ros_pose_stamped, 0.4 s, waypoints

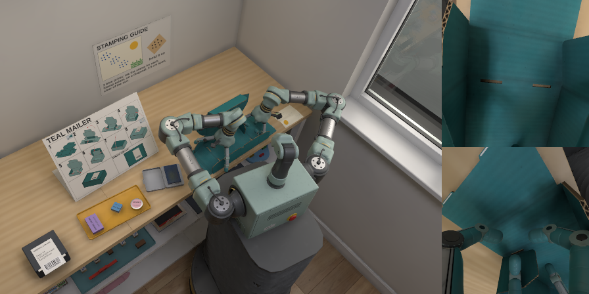R 450 -202 872, 14 19 -97, -57 82 8, 40, tips 0 -28 133, 25 14 133, -24 13 132. L 385 24 865, 5 22 -97, 61 76 20, 142, tips 0 109 127, 95 -54 129, -96 -55 128. Base. Camera -522 665 2360, 49 -36 -79, -46 -88 11
right_pose: {position: {x: 0.4500, y: -0.2017, z: 0.8719}, orientation: {x: -0.293, y: 0.949, z: 0.071, w: 0.095}}
right_gripper: {position: 0.0397}
right_thumb: {thumb_x: 0.0000, thumb_y: -0.0278, thumb_z: 0.1326}
right_index: {index_x: 0.0246, index_y: 0.0143, index_z: 0.1330}
right_middle: {middle_x: -0.0240, middle_y: 0.0131, middle_z: 0.1320}
left_pose: {position: {x: 0.3846, y: 0.0238, z: 0.8653}, orientation: {x: -0.324, y: -0.939, z: -0.111, w: 0.012}}
left_gripper: {position: 0.1421}
left_thumb: {thumb_x: 0.0000, thumb_y: 0.1089, thumb_z: 0.1270}
left_index: {index_x: 0.0947, index_y: -0.0542, index_z: 0.1294}
left_middle: {middle_x: -0.0959, middle_y: -0.0554, middle_z: 0.1281}
base: {forward: 0.0000, left: 0.0000, turn_left: 0.000}

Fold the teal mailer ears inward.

right_pose: {position: {x: 0.4464, y: -0.1570, z: 0.8744}, orientation: {x: -0.167, y: 0.982, z: 0.081, w: 0.047}}
right_gripper: {position: 0.0401}
right_thumb: {thumb_x: 0.0000, thumb_y: -0.0282, thumb_z: 0.1323}
right_index: {index_x: 0.0247, index_y: 0.0144, index_z: 0.1330}
right_middle: {middle_x: -0.0239, middle_y: 0.0151, middle_z: 0.1329}
left_pose: {position: {x: 0.3817, y: 0.0279, z: 0.8541}, orientation: {x: -0.329, y: -0.933, z: -0.143, w: 0.041}}
left_thumb: {thumb_x: 0.0000, thumb_y: 0.1093, thumb_z: 0.1265}
left_index: {index_x: 0.0973, index_y: -0.0560, index_z: 0.1267}
left_middle: {middle_x: -0.0847, middle_y: -0.0543, middle_z: 0.1352}
base: {forward: 0.0000, left: 0.0001, turn_left: 0.000}
